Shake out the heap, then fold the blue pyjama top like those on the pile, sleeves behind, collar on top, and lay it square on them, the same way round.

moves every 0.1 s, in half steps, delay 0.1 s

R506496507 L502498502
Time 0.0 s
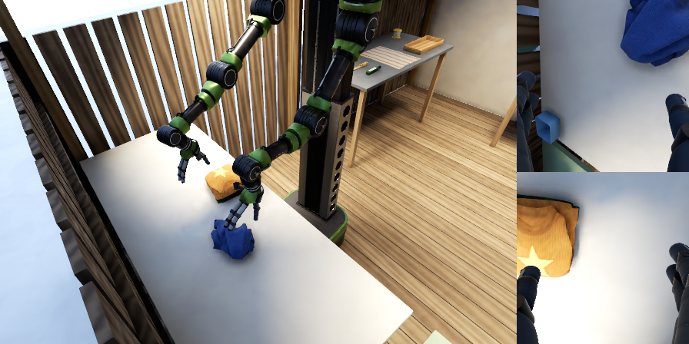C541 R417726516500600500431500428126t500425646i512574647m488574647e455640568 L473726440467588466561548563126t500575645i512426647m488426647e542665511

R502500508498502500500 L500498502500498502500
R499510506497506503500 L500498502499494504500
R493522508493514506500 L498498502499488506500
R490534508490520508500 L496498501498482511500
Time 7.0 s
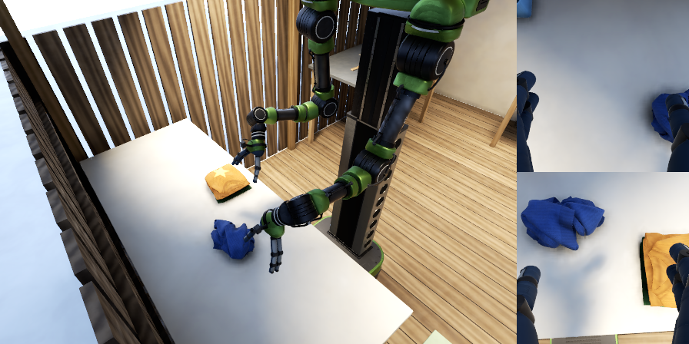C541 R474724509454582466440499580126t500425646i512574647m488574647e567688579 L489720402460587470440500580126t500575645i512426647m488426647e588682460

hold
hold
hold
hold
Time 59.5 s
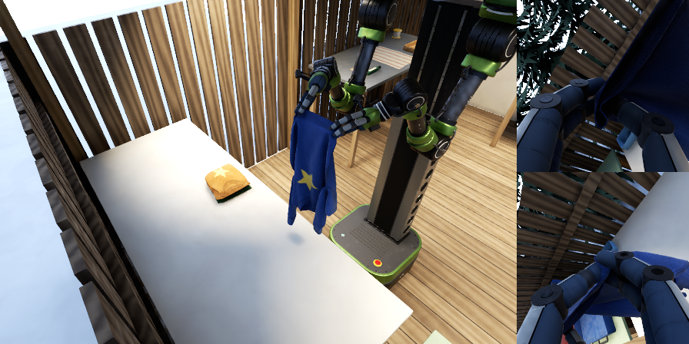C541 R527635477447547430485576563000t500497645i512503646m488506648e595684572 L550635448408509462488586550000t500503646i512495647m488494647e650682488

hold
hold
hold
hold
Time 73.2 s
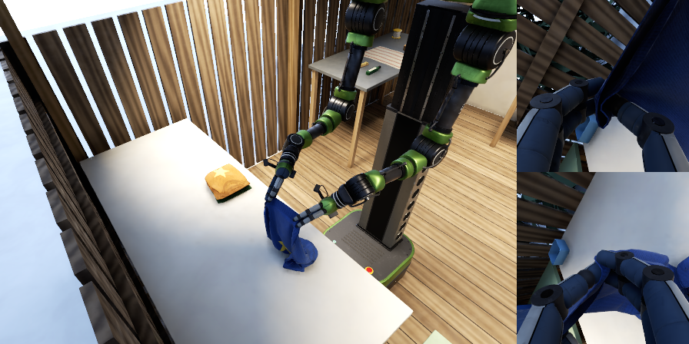C541 R500713456454564439494566574000t500497645i512503646m488505648e584687566 L523713427410521462497585553000t500503646i512495647m488494647e648687484

R537498529 L537498529 B517500500
R539498530 L539498530 B518500499
R539498530 L539498530 B518500499
R539498530 L539498530 B519500500
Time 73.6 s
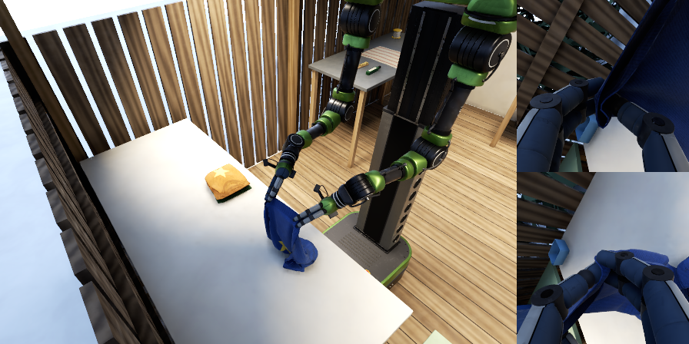C541 R499713456453564439494566575000t500497645i512503646m488505648e583688567 L523713427410521462497585553000t500503646i512495647m488494647e648689483

R539500530 L539498530 B519500500
R539498530 L539500530 B519500500
R541498530 L539500530 B518500500
R542498532 L540498532 B518500500
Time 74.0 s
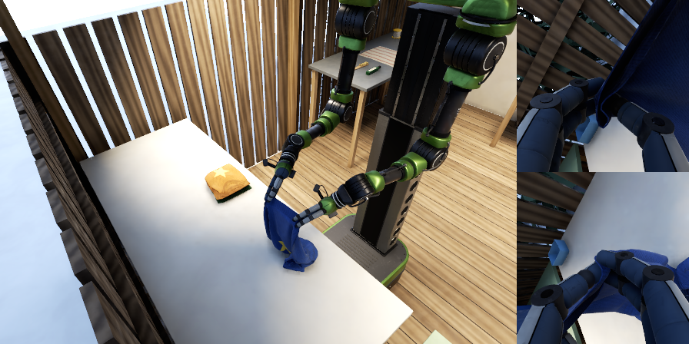C541 R499713456453564439494566575000t500497645i512503646m488505648e582689567 L523713427410521462497585553000t500503646i512495647m488494647e648689482

R542498532 L542498532 B518500500
R540498532 L542496532 B518500500
R539500530 L539498528 B518500500
R539498528 L539500528 B518500500
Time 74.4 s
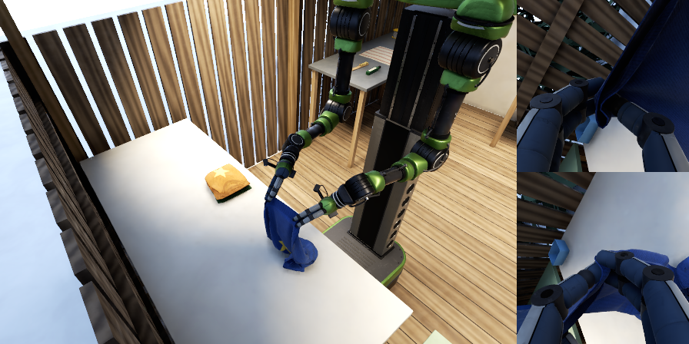C541 R499713456453564439494566575000t500497645i512503646m488505648e581690569 L523713427410521462497585553000t500503646i512495647m488494647e649690482

R539500528 L537498529 B518500500
R536498527 L537500529 B517500500
R536498527 L537498529 B517500500
R535498527 L536498527 B516500500
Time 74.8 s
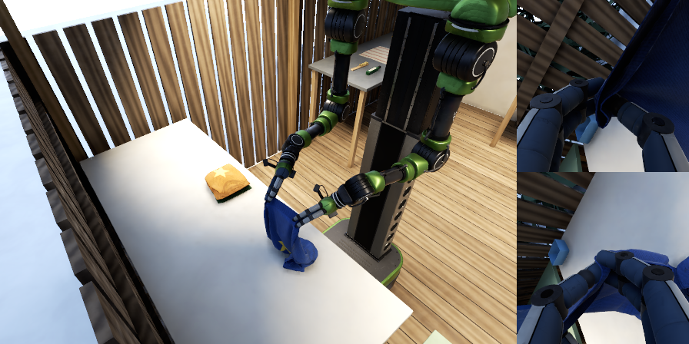C541 R499713456454564439494566575000t500497645i512503646m488505648e580690569 L523713427410521462497585553000t500503646i512495647m488494647e649690481

R535498527 L536498527 B516500500
R535500527 L534498525 B515500500
R532498526 L532500526 B515500500
R532500524 L530500524 B514500500
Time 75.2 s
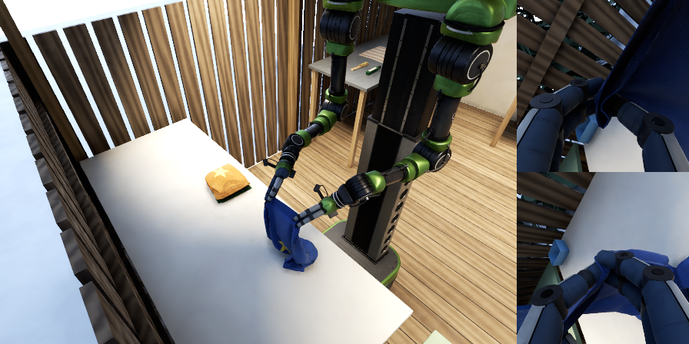C541 R499713456453564439494566574000t500497645i512503646m488505648e578689570 L523713427410521462497585553000t500503646i512495647m488494647e650689480

R529498522 L529500522 B513500500
R529498520 L527498521 B512500500
R527498521 L527498521 B512500500
R525498519 L525498519 B511500500
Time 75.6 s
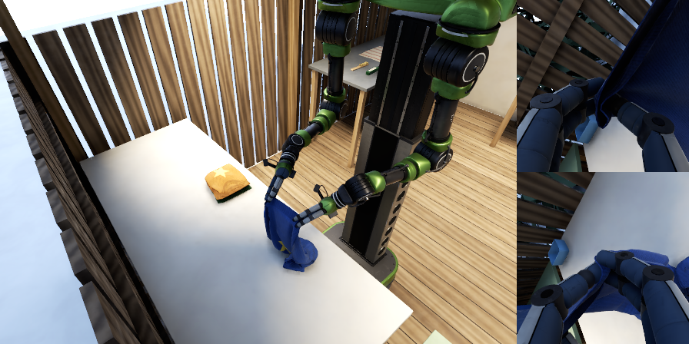C541 R499713456453564439494566575000t500497645i512503646m488505648e577688572 L523713427410521462497585553000t500503646i512495647m488494647e650688479

R522500518 L524500517 B510500500
R522498516 L522498516 B509500500
R522498516 L522498516 B508500500
R519498514 L520498516 B507500500
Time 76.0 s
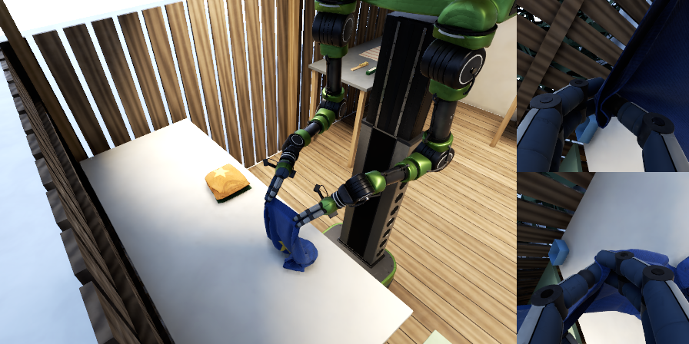C541 R499713456454564439494566575000t500497645i512503646m488505648e576687572 L523713427410521462497585553000t500503646i512495647m488494647e651687478

R517498513 L517498513 B507500500
R515498513 L515498511 B506500500
R512500510 L512500510 B505500500
R510500508 L510500508 B503500500
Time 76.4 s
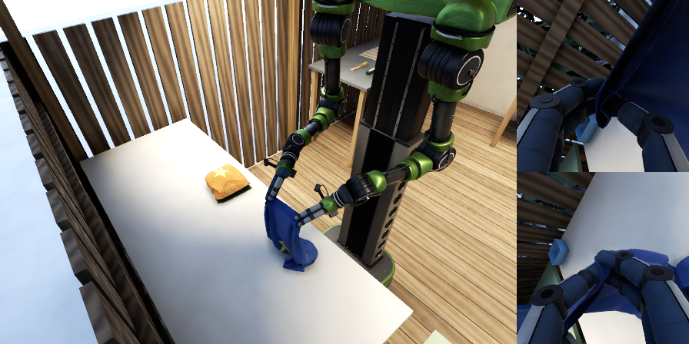C541 R500713456453564439494566575000t500497645i512503646m488505648e575687573 L523713427410521462497585553000t500503646i512495647m488494647e651686478

L508498507 B503500500
R505498505 L505498505
hold
hold
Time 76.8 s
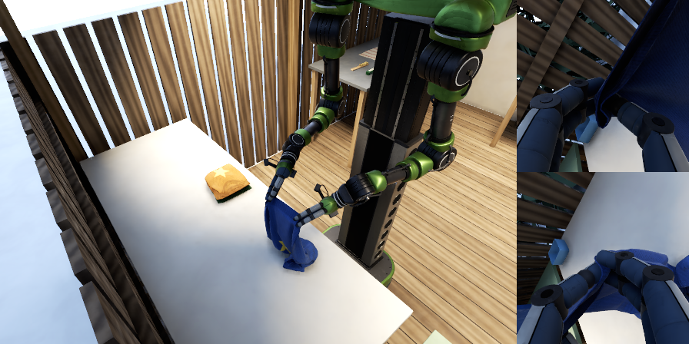C541 R500713456453564439494566574000t500497645i512503646m488505648e575686574 L524713428410521462497585553000t500503646i512495647m488494647e652686477

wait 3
R502498500
Re500510500 L500498500e500510500
Re500518500 Le500518500
Re500526500 Le500526500
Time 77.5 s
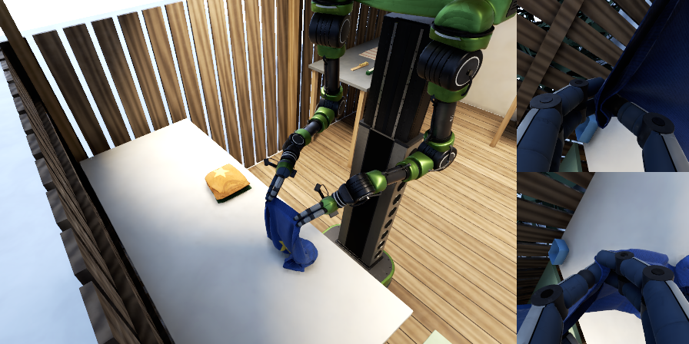C541 R500713456453564439494566575000t500497645i512503646m488505648e575686574 L524713428410521462497585553000t500503646i512495647m488494647e652686478

R500496502e500532500 L502496502e500532500
Re500536500 Le498536500
Re500542498 Le498542498
Re500548498 Le496548499
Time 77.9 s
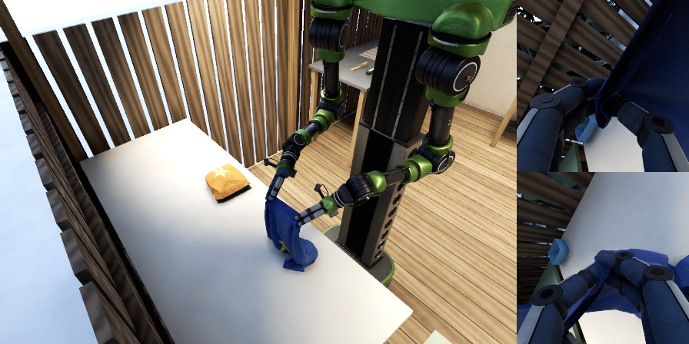C541 R500713456454564439494566575000t500497645i512503646m488505648e575691574 L524713428410521462497585553000t500503646i512495647m488494647e652690477

Re497552497 Le493554497
Re497556495 L500498500e491558496
Re494558493 Le491560496
Re494560491 Le489560494
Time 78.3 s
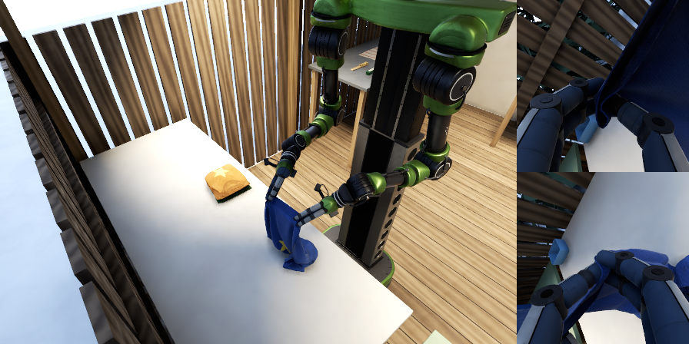C541 R500713456453564439494566575000t500497645i512503646m488505648e575699573 L524713428410521462497585553000t500503646i512495647m488494647e651698477

Re494560491 Le489562494
Re492562490 Le486562493
Re491562488 Le484562493
Re491562486 Le484562491
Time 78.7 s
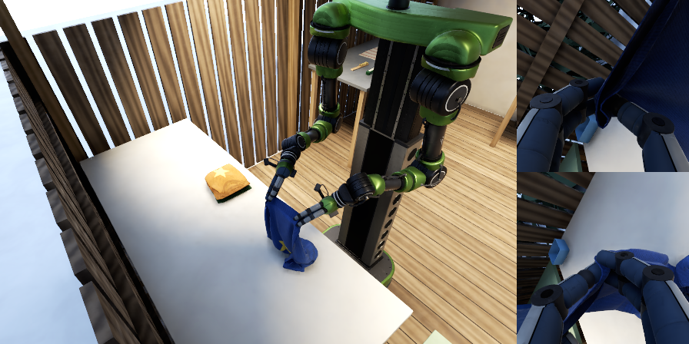C541 R500712456453564439494566575000t500497645i512503646m488505648e574708572 L524713428410521462497585553000t500503646i512495647m488494647e649707476

Re488562484 Le481562490
Re488562482 Le479562490
Re486562481 Le477562489
R502500502e486562481 Le475562487
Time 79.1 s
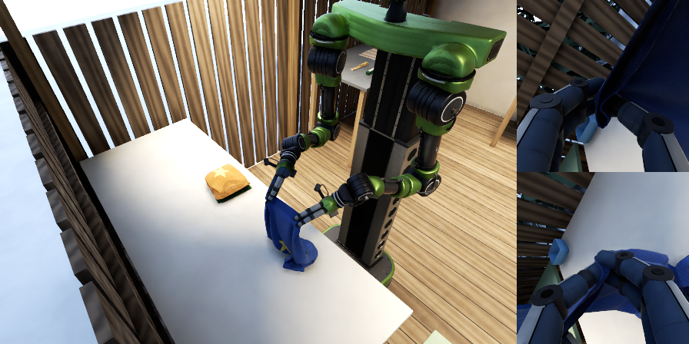C541 R500712456453564439494566575000t500497645i512503646m488505648e572717570 L524713428410521462497585553000t500503646i512495647m488494647e647717475

Re486558481 Le475560487
Re486550481 L502500502e477552489
Re488542484 Le481542490
hold
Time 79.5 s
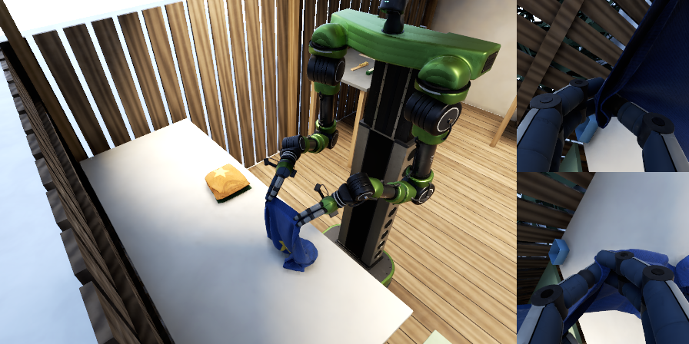C541 R500713456453564439494566575000t500497645i512503646m488505648e570726567 L524713428410521462497585553000t500503646i512495647m488494647e643726473

Re494524489 L502500502e489524494
R502500502
hold
hold
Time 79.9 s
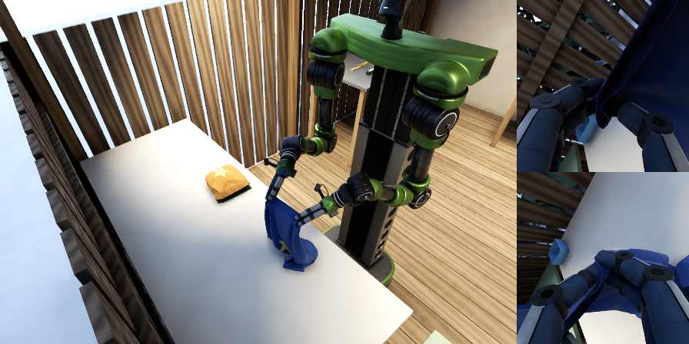C541 R500713456453564439494566575000t500497645i512503646m488505648e569731565 L524713428410521462497585553000t500503646i512495647m488494647e641730472

hold
hold
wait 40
R495504497 L495504497500500498500
R490512494502500498500 L490512492501500496500
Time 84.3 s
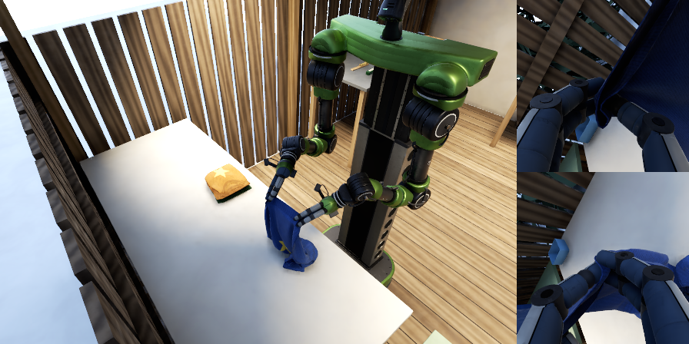C541 R500713456453564439494566575000t500497645i512503646m488505648e568731565 L524713428410521462497585553000t500503646i512495647m488494647e641731472

R483522485503500497500 L481522486501500494500
R475530481505500495500 L475530481502502489500
R468538474505502495500 L468538474501502487500
R464542473505502495500 L463542471503502485500
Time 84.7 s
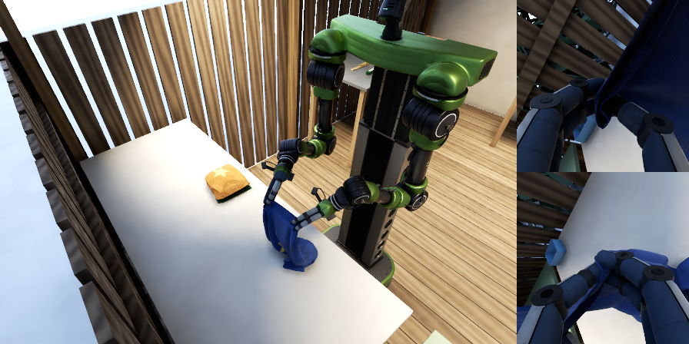C541 R497716454455566440495565576000t500497645i512503646m488505648e567731563 L521716425410524463501585553000t500503646i512495647m488494647e638731471

R461546470507502494500 L461546470503502485500
R461546470507500494500 L460546468502502483500
R461546470507500492500 L460546468502502483500
R461546470507502492500 L460546468502500483500
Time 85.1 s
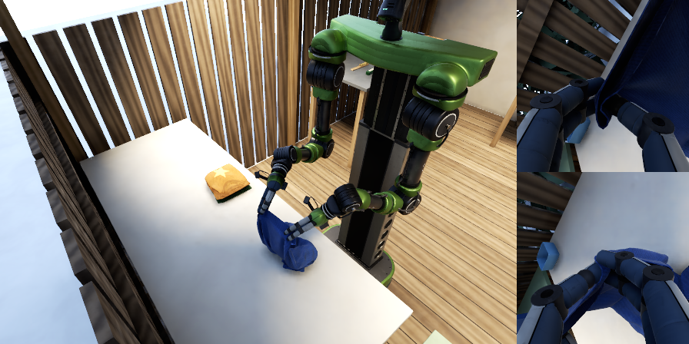C541 R491724449456569443497563578000t500497645i512503646m488505648e564732558 L514724420412532464508583555000t500503646i512495647m488494647e630732467

R461546470507502492500 L458546468502500483500
R461548470507502494500 L458546468502500483500
R461546470507502494500 L458546468502502483500
R458548468507502494500 L458546468503502485500
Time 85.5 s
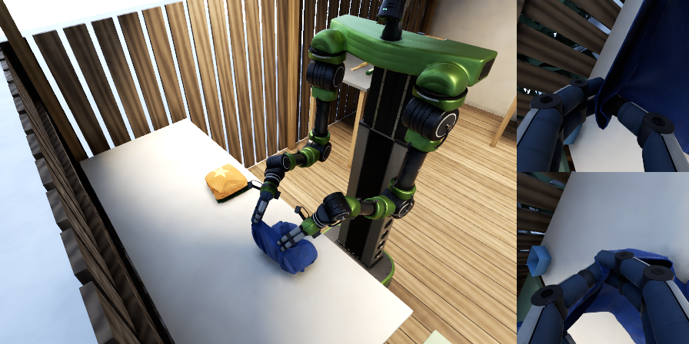C541 R485731444459573446501560580000t500497645i512503646m488505648e559732552 L508731415415540465516582556000t500503646i512495647m488494647e622732462

R458546468507502492500 L458546468503502485500
R458546468507502492500 L458546468502502483500
R461546470507500492500 L458546468502502483500
R461546470507500494500 L458544468502502483500
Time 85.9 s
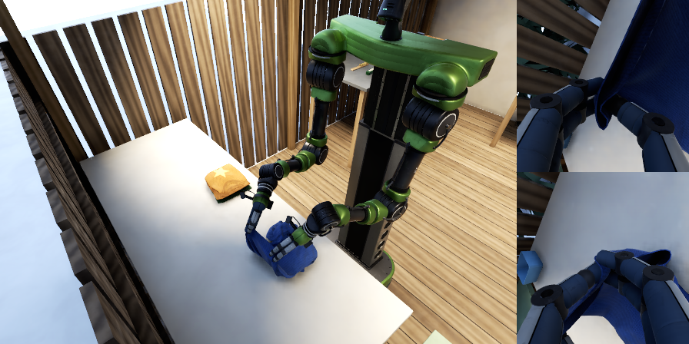C541 R478739439461577449503556582000t500497645i512503646m488505648e554732546 L501739410419548467523579557000t500503645i512495647m488494647e613731458

R458546468507502494500 L458546468502502483500
R458548468507502492500 L458546468502502483500
R458546468507504492500 L458546468503502485500
R458546468507502492500 L460546468503504485500
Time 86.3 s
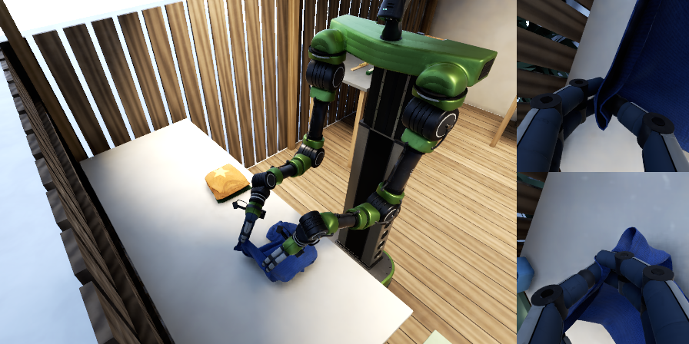C541 R472747434464580452506553585000t500497645i512503646m488505648e549731540 L494747405423555468531576558000t500503645i512494647m488494647e605729453

R458546468507504492500 L460544468501504485500t500475485
R458546468507502492500 L460544468501504484500
R458546468509504492500 L458544468501502484500
R458546468509502492500 L456546468502502483500
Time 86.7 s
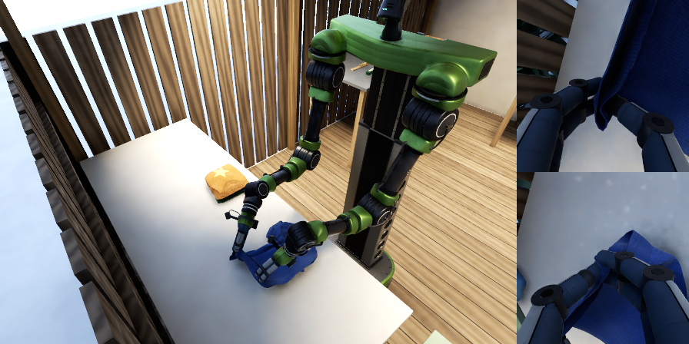C541 R465754429466583456509550586000t500497645i512503646m488505648e543729534 L488754400427562470538572557000t500503645i512494647m488494647e597725448

R458546468509504492500 L456546468502502483500
R458546468507502492500 L458546468503504485500
R458546468507504492500 L458544466501504485500
R458546468507504492500 L458544468501504485500
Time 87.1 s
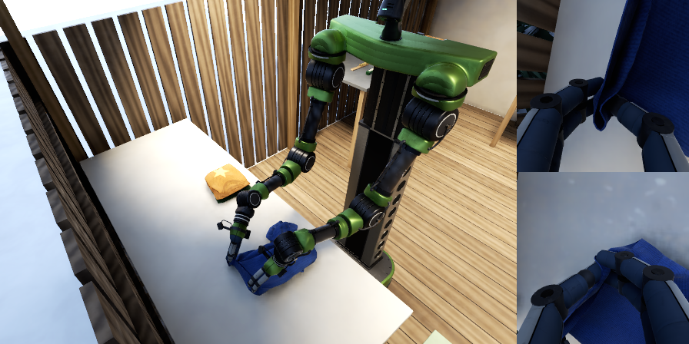C541 R458762424469586460513545588000t500497645i512503646m488505648e537725527 L481762395432568472545568558000t500503645i512494647m488494647e587720443

R458546468507504492500 L458544466501504484500
R458544468507504492500 L458544468502504483500
R461542470505504493500 L461542470502504483500
R463538471505504495500 L464536473503504485500
